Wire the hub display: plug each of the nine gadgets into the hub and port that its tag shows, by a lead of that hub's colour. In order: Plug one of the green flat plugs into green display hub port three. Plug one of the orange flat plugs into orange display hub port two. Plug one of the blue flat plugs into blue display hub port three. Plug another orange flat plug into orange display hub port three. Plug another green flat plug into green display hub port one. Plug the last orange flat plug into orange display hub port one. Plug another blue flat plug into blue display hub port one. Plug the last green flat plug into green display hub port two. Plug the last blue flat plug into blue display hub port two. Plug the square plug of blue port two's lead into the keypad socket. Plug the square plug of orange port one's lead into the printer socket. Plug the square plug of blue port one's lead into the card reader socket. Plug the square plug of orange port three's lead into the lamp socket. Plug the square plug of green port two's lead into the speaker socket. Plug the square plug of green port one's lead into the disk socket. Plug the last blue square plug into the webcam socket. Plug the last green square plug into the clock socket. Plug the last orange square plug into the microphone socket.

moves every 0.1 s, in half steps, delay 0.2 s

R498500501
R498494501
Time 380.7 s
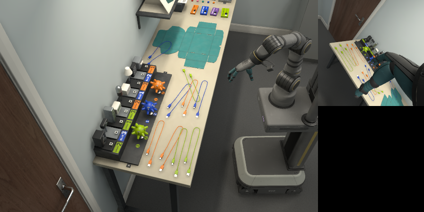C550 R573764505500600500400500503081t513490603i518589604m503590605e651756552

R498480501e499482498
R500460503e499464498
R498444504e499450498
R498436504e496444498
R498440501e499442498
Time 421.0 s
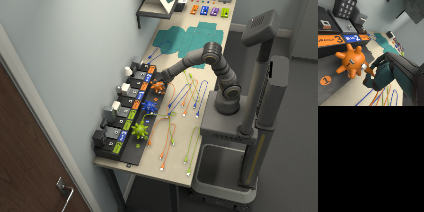C550 R484847584496600502502498600006t515526590i515550592m505537554e542748536

R498498504494520472500
R497496502496522464500
R496494501495520459500
R494494499494518458500
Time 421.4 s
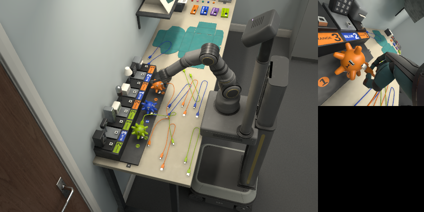C550 R484848584504600501509499600006t514526590i515550591m505538554e539750536

R494494499495516459500
R494494499495512462500
R494496499496510464500
R496496501496508464500t501503499
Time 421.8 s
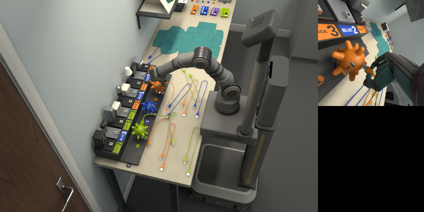C550 R484846584526597497519498598006t514526590i515550591m505538554e530756537

R494496499499506464500
R493494500500504466500
R493496500498506470500t501504499i501495498
R494496502493510473500i501495497m500500499
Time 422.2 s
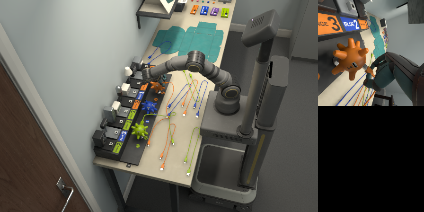C550 R484845584544589493523496597006t514526590i515550591m505538554e523762538

R494498502491512477500t501505498i501494497
R494498502491512481500t501506498i501493497
R494498499494508485500t501507497i501493496m500500499
R494498499498504487500
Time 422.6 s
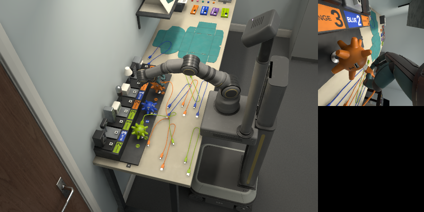C550 R483844584557581489527495596006t514525590i516550591m505538554e517769539

R494498499498498494500
R496498501497496500500
R496498501495494506500
R496498501494492509500
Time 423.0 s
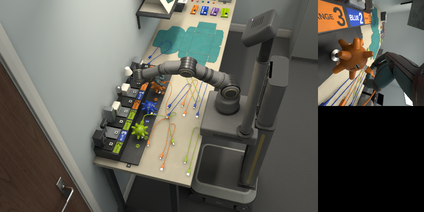C550 R483844583563577485529495595006t514526590i515550591m505538553e514773541

R496498501
R497498502496496505500
hold
R498500501
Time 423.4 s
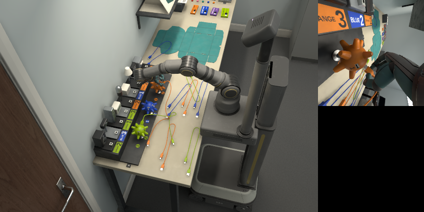C550 R482844583560578485526498597006t514526590i515550591m505537553e516771541

hold
hold
hold
hold
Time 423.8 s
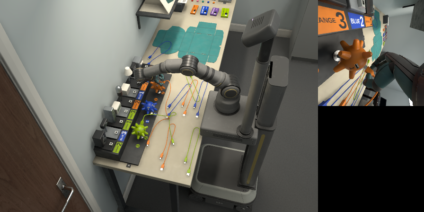C550 R482843583559579485525499597006t514526590i515550591m505537553e516770541

hold
hold
R500500500506502518500
R501502502511504539500
R503500500516506555500
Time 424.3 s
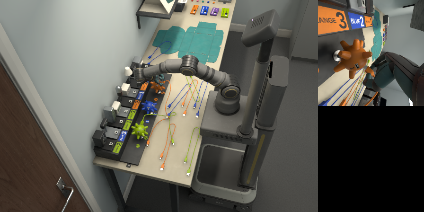C550 R482844583559579485526499597006t515526590i515550591m505537553e516770541

R502502499516506563500
R502502499518508566500
R502502499516506563500
R500502500511506546500
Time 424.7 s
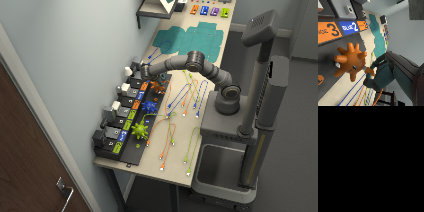C550 R482844583535593491528499596006t514526590i515550591m505537553e523762538

R500500500
hold
hold
hold
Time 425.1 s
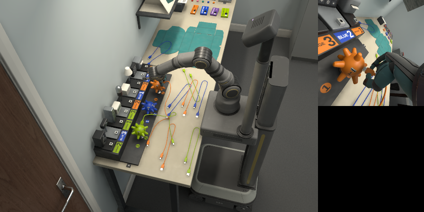C550 R481845583511599496531500595006t514526590i515550591m505537553e531755536

hold
hold
hold
hold
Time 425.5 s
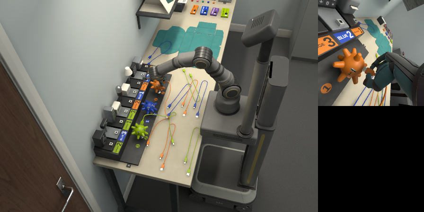C550 R481845583511599496532500595006t514526590i515550591m505537553e532754536

R497502502501504502500t502514493i503486492m500500501
R497504502503508500500t503522487i505480485
R492506503503512500500t504525484i506478482
R490508503502516499500i506477482
R488510504502518499500t505525484m500500499
R485512503502518499500
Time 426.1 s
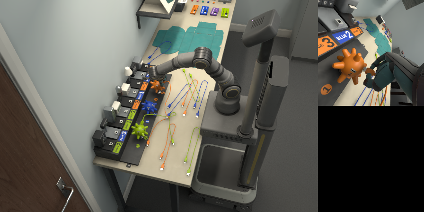C550 R481845583510599497535499594006t514526590i515550591m505537554e531755536

R484512502500514500500i506476481
R484512502500510500500
R485510503
R485510503
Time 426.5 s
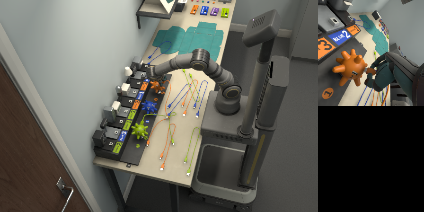C550 R480846584511599497543498590004t512528589i515551592m505537553e528758536

R486508505
hold
hold
R496502501
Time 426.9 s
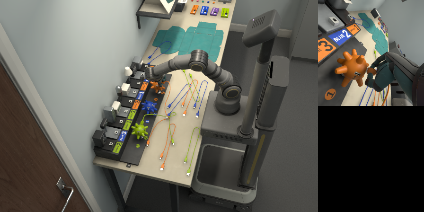C550 R480847584511599497546498589003t512528589i515551592m505537553e526759536

R500500500500500500500t506518490i505481486
R502500499t502506497i502492496
Rt500499500i500500501
Ri500501500
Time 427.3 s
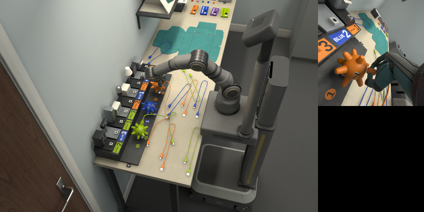C550 R480846584510599497546498589003t512528589i515550592m505537553e527759536

Rt499498500i499501500
Rt500497500i500502499
Rt500494500i499505499m500500501
R500500500t501492501i499509499m500499505
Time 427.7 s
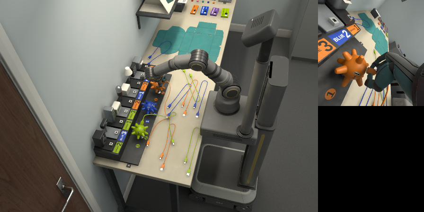C550 R480846583510599497546498589007t511526589i515553592m505537553e527758536

Rt502494501m500500505
Rt502497501i500503500m500500505
R500496503
R494480505m500500503
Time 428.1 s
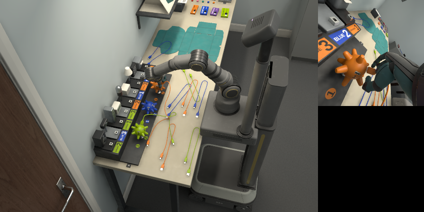C550 R480847583511599497546498589018t512519590i514561591m505537557e527758536

R488458507m500500503
R483422507m500500504
R482390506m500500502
R488368504
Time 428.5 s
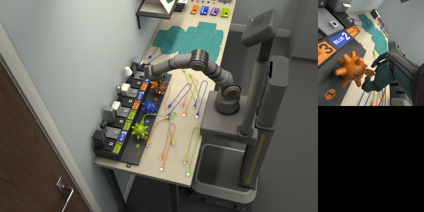C550 R479843584511599497546498589018t513518590i514561591m505537561e527758536

R494362502
R498378501
R501404502
R501440502
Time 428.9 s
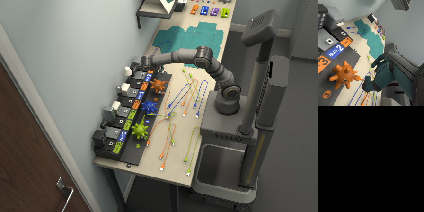C550 R476823584510599497546498589018t513518590i514561591m505537562e532754537

hold
hold
hold
hold
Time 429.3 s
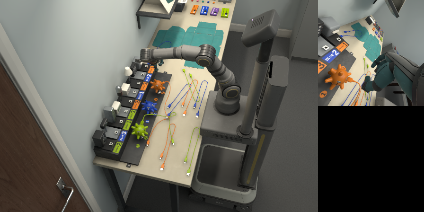C550 R477813584510599497546498589018t513518590i514561591m505537562e535752537

hold
B499503500
B496510500
B492519500
B488530500
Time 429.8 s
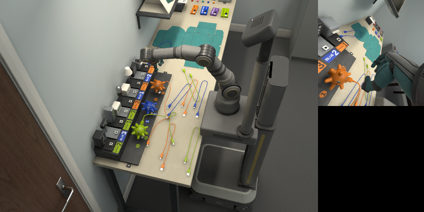C550 R477813584511599497546498589018t513518590i514561591m505537562e535752536

B485540499
B482548499
B480554500
B478559500
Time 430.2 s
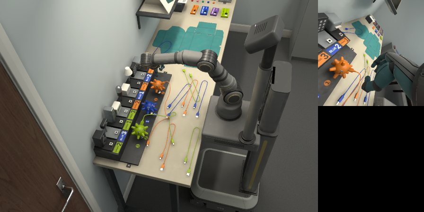C550 R478813572511599496546498589018t513518590i514561591m505537562e536752524

B476562499
B475564499
B475564500
B477562500
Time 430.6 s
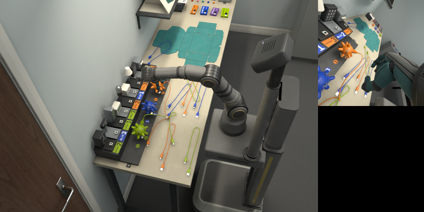C550 R479813546511599497546498589018t513518590i514561591m505537562e538752498

B478558500
B480552499
B483545499
B487536500
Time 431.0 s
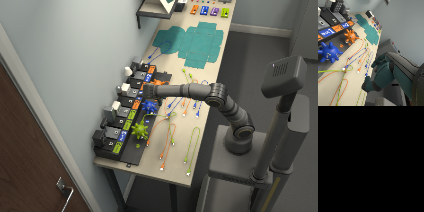C550 R482813518511599497546498589018t513518590i514561591m505537562e540752470

B490527500
B493516500
B497507500
hold
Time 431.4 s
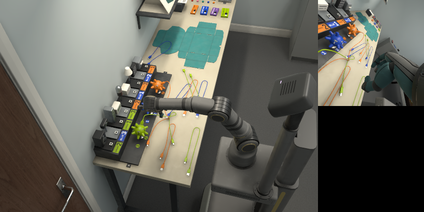C550 R483813500511599497546498589018t513518590i514561591m505537562e541752453

hold
hold
hold
hold
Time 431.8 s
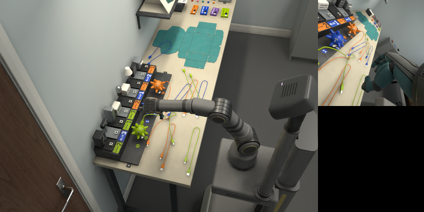C550 R483813499511599497546498589018t513518590i514561591m505537562e541752451

R501500504
R508500524490494497500t501501500i500499500
R512500548481488494500t501507499i501493498m500500499
R520500575468480494500t501502500i500498500m500499500
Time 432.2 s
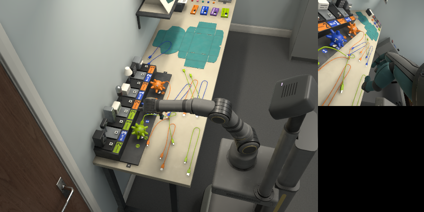C550 R483813499511599497546498589018t513518590i514561591m505537562e541752451

R525500593458472493500t501505499i501495499
R527500602451466494500t501514495i502488495m500500498
R528500603446462497500t500499500i500499500m500501500
R527502602445458503500t500496502i499504502m500500501
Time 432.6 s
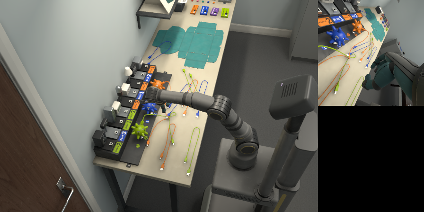C550 R486813509516597481536512592010t515523590i515555590m505536562e541753456

R529502600444454508500
R532502598447450516500
R535502599448448523500
R542502595452444532500
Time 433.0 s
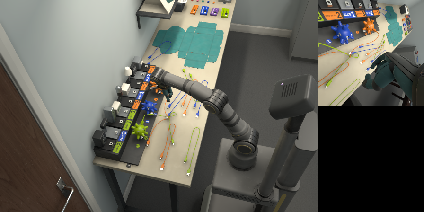C550 R491814524522588457515540590011t515523590i515556591m505536563e539756468

R547504592456442542500
R551508591466440552500
R551516591476440559500
R545540599494442566500
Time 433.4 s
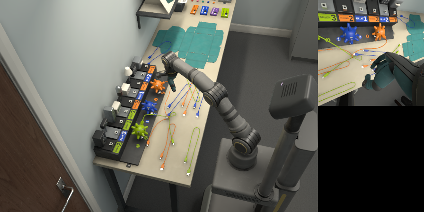C550 R497814538523578442481562576012t515522591i514556591m505536563e541762483

R534566604508446569500
R520594602525452568500
R511614593537460562500
R510628575548472552500
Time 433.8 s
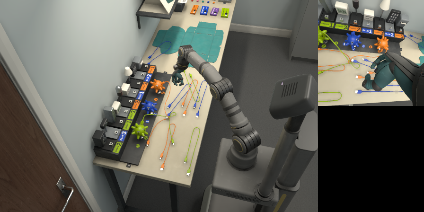C550 R503821554513582444439551561012t515522591i514557591m505536563e550766495

R511636556554480540500
R511636539553488528500
R510630527547494518500
R507612517536498509500
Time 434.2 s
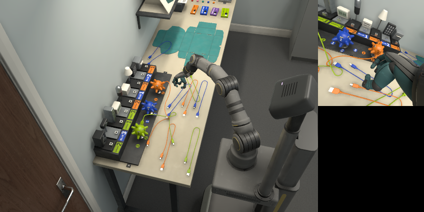C550 R505841567495594466419516557012t515522591i514557591m505536563e557769501

R507588510522500504500
R502560503
R500536500506500501500
hold
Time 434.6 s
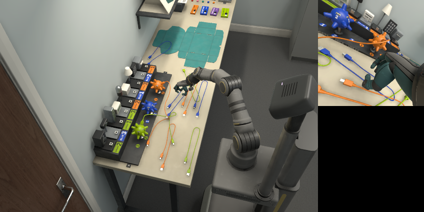C550 R506858570490598484418501557012t515522591i514557591m505536563e562772504

R500508500
hold
hold
hold
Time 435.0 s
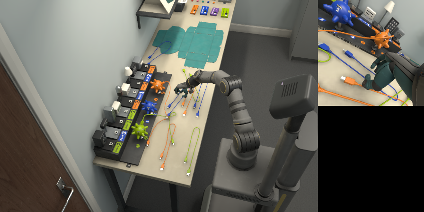C550 R506861570490598486418500557012t515522591i514557591m505536563e563773505

R498526497500502500500
R498550494500506500500
R497560492
R499550496
R499532498
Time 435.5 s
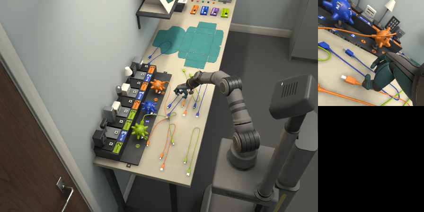C550 R506864570490598486418500558012t515522591i514557591m505536563e563775506

R500518500t500503500i500497500
Rt500505500i500495500
hold
Ri500495500
